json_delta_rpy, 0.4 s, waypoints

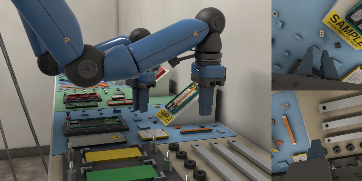R 569 -199 89, 0 0 -100, 0 -100 0, 0. L 454 41 38, 0 0 -100, 47 -88 0, 21. Base. Camera 224 -891 314, 22 95 -22, 97 -23 0

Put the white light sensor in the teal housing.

{"right": {"position": {"x": 0.1, "y": -0.1, "z": -0.3}}, "left": {"position": {"x": 29.7, "y": 9.6, "z": -4.8}, "rotation": {"roll": 0.3, "pitch": -0.4, "yaw": 9.0}}, "base": {"forward": -0.1, "left": -0.1, "turn_left": 0.0}}
